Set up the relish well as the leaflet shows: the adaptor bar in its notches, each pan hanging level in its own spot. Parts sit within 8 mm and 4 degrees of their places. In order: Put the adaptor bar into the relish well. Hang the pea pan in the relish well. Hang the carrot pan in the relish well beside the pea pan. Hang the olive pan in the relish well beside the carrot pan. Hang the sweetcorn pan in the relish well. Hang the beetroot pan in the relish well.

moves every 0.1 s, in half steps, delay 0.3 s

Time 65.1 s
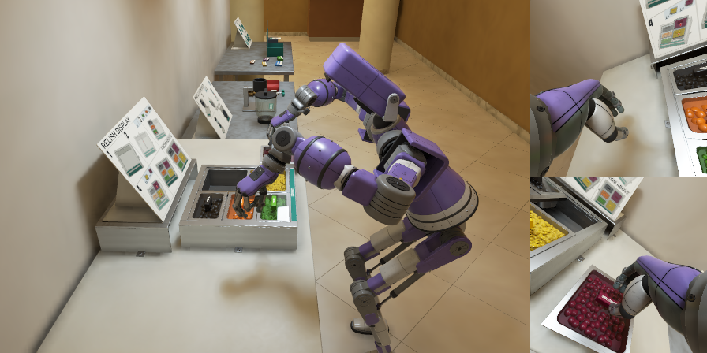C531 R510685622500600500400500500030t515524624i524569625m507569626r490540566e587644677 L488664465500600500589500546029t515475624i524432625m507431625r490460566e571634435

R501532502t500504501i500495500m500494500
R500526500t500504500i500495500
R500516500t500506500i500495500m500494500
Rt500506500i500495500m500494500
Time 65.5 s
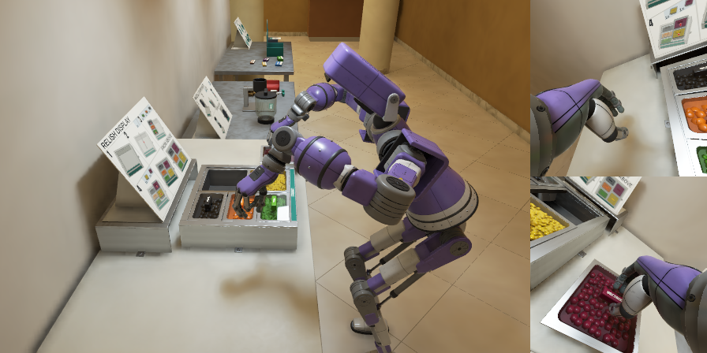C531 R510691622500600500400500500025t515526625i524567626m507566626r490540566e588646677 L488664466500600500589500546029t515475624i524432625m507431625r490460566e571634435

Ri500495500m500494500
R500500500502500499500t500505500i500494500m500499499
Rt500502500i500498500m500497499
Rt501512496i499494497m499492496r500500499
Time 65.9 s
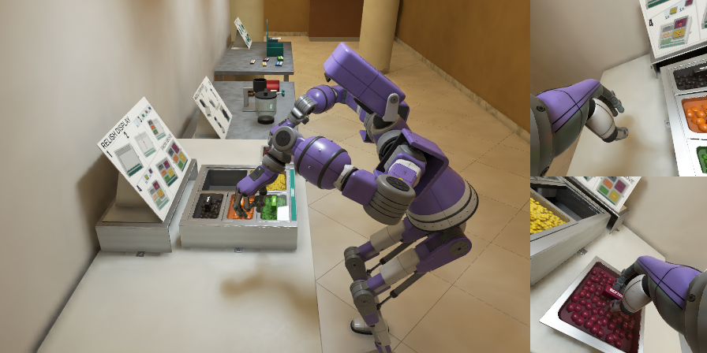C531 R510693622500600499400500500014t515532625i524561626m507561627r490540566e588646677 L488664466500600500589500546029t515475624i524432625m507431625r490460566e571634435

Rt502522491i498489495m499487494r500500497
Rt503530487i497484494m499483492
Rr500500497
Rr500500497
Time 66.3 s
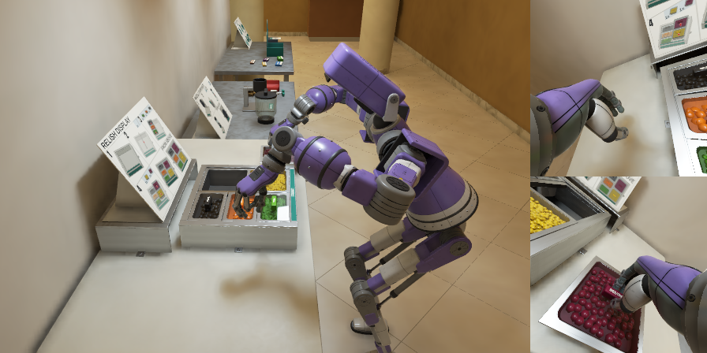C531 R510693622501600500400501500011t515534624i524560625m506560626r490540565e587646677 L488664466500600500589500546029t515475624i524432625m507431625r490460566e571634435

R502498499
R502486499r500500497
R500470500
R496446498500500503500t503529487r500501497
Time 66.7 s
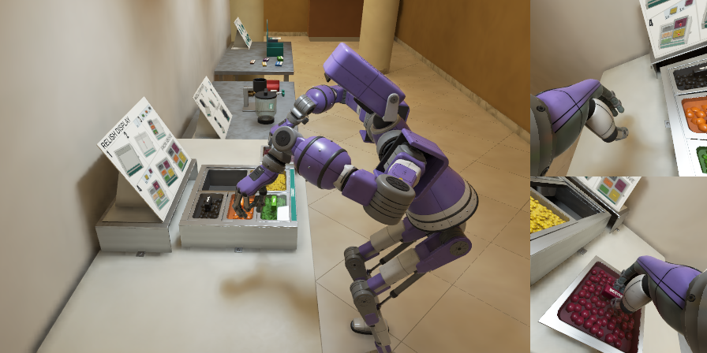C531 R510693622501600500400501500010t516534624i524559626m508559626r490540561e587646677 L488664466500600500589500546029t515475624i524432625m507431625r490460566e571634435

R494428495
R484404487
R471396479501502502500r500501498e451460483
R449404465e430454473
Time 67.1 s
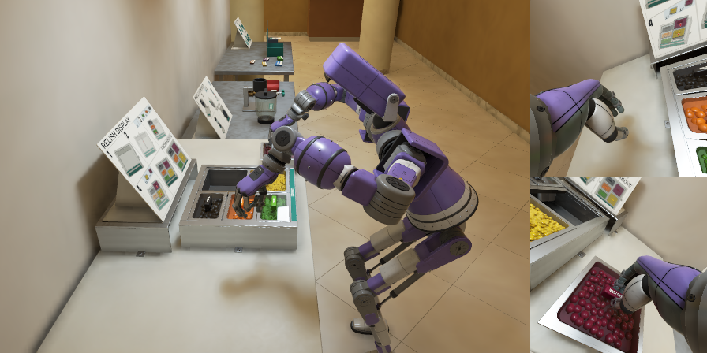C531 R510685622500600500400500500010t516534624i524559626m508559626r490541558e587644677 L488664466500600500589500546029t515475624i524432625m507431625r490460566e571634435

R432428452e415458462
R419456444e412464454
R413474439
R414490433500502503500
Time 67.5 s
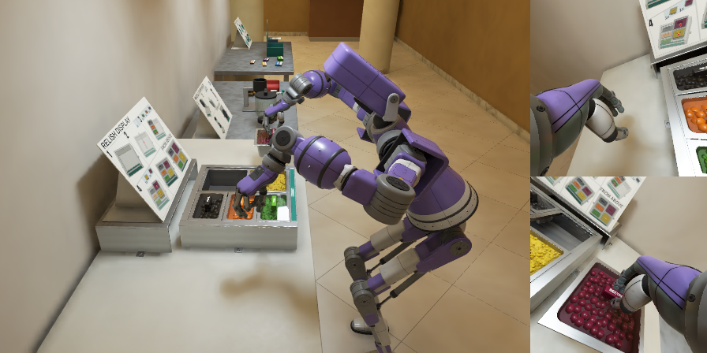C531 R500667615500600500400500501010t516534624i524559626m508559626r490542556e573637671 L488664466500600500589500546029t515475624i524432625m507431625r490460566e571634435

R416494425
R422496420
R429494416
R437496410
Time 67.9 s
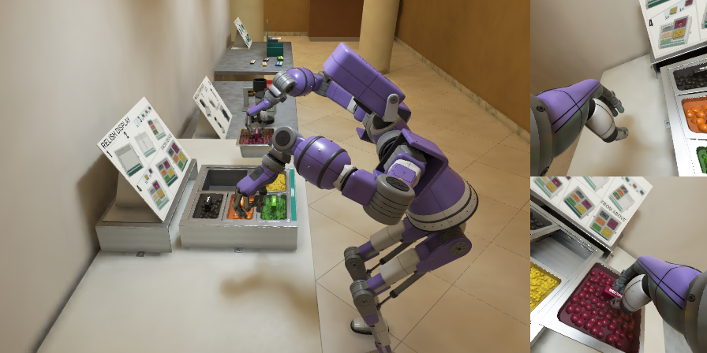C531 R483665602500600500400500502010t516534624i524559626m508559626r490542556e555632659 L488664466500600500589500546029t515475624i524432625m507431625r490460566e571634435

R443496405501502504500
R450496401
R456496399e456486409
R461498403
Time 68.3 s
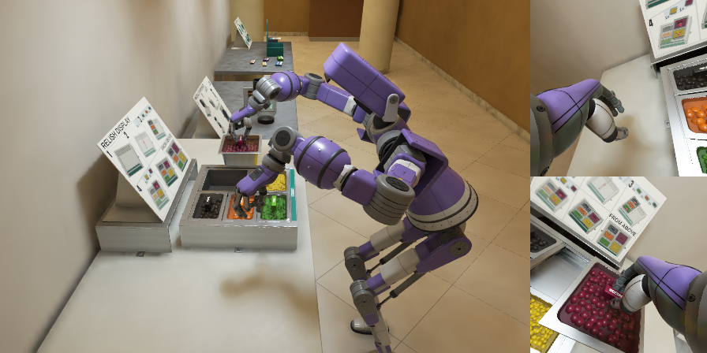C531 R468665581499600500400499503010t516534624i524559626m508559626r490542556e541630642 L488664466500600500589500546029t515475624i524432625m507431625r490460566e571634435

R464502410
R472510432
R481512455
R492504481
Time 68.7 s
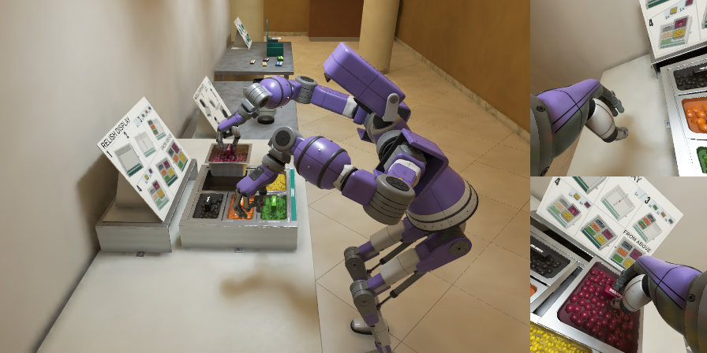C531 R461665564498600501400498503010t516534624i524559626m508559626r490542556e533628623 L488664465500600500589500546029t515475624i524432625m507431625r490460566e571634435

R499498496
hold
hold
R500506500500502503500
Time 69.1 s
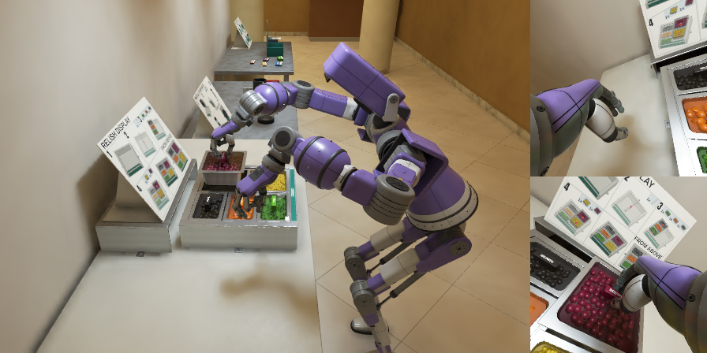C531 R459668558498600501400498503010t516534624i524559626m508559626r490542556e531629616 L488664466500600500589500546029t515475624i524432625m507431625r490460566e571634435

R502520499
R503536500501500502500t504529487i498486494r500501500
R502542499
R502548499
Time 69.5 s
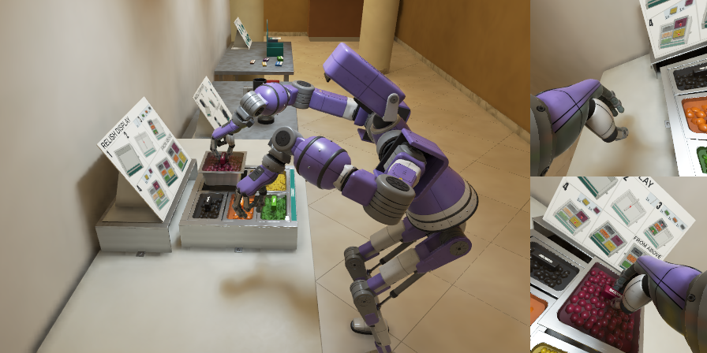C531 R459671558497600500400497504010t516534624i524559626m508559626r490542556e531631617 L488664466500600500589500546029t515475624i524432625m507431625r490460566e571634435

R502548499
R501542502
R501534502
R500522500
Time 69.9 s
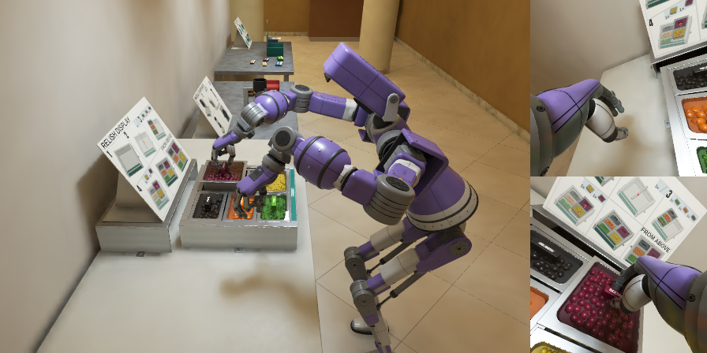C531 R459680557496600501400496503010t516534624i525559625m508559626r490543556e530635618 L488664465500600500589500546029t515475624i524432625m507431625r490460566e571634435

R499510498
R493502500
R490496500
R493496500
